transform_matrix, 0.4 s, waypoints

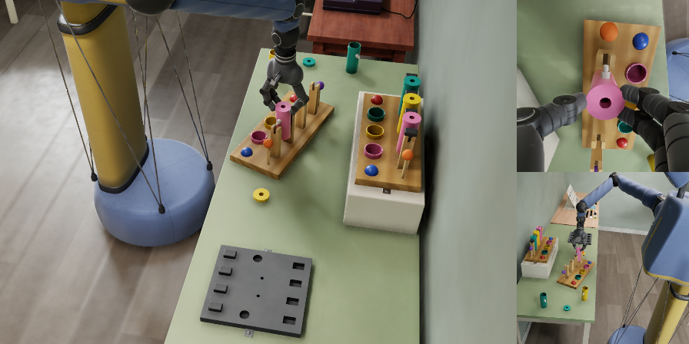R 668 -316 202, 0 8 -100, -97 23 2, 37, tips 0 -30 176, 15 30 178, -15 29 178. Base. Camera 998 -1731 1353, -20 68 -70, 96 28 1
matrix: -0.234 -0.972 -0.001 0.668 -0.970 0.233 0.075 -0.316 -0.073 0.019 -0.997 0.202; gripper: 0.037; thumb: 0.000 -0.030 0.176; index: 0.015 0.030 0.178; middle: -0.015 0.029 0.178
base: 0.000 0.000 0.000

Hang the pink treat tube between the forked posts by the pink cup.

matrix: -0.234 -0.972 -0.001 0.668 -0.969 0.233 0.076 -0.316 -0.074 0.019 -0.997 0.194; gripper: 0.023; thumb: 0.000 -0.005 0.165; index: 0.015 0.007 0.171; middle: -0.015 0.007 0.171
base: 0.000 0.001 0.000
